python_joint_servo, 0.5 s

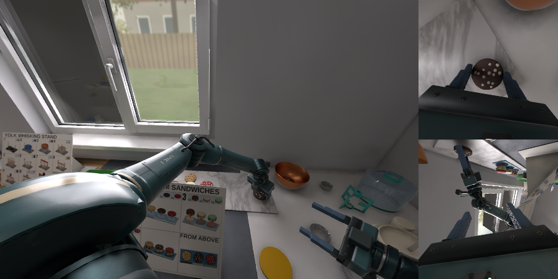R joints 58 47 -84 97 -15 27 58, 477 -26 210, 19 97 -15, -94 14 -30, 80. L joints 79 21 -112 60 -99 45 35, 627 153 46, 34 -7 -94, -22 -97 0, 69. Torso joints 467. Base. Head 39 30. Camera 100 56 620, 67 55 -50, 63 -78 0
right.servo_j([1.016, 0.822, -1.463, 1.690, -0.268, 0.474, 1.013])
right.gripper.move(0.080)
left.servo_j([1.379, 0.373, -1.949, 1.049, -1.734, 0.789, 0.607])
left.gripper.move(0.069)
torso.move(0.467)
base.move(0.000, 0.000, 0.000)
head.move(0.680, 0.523)

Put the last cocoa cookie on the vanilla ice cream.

left.servo_j([1.435, 0.771, -1.891, 1.380, -1.555, 0.789, -0.122])
left.gripper.move(0.066)
head.move(0.679, 0.523)
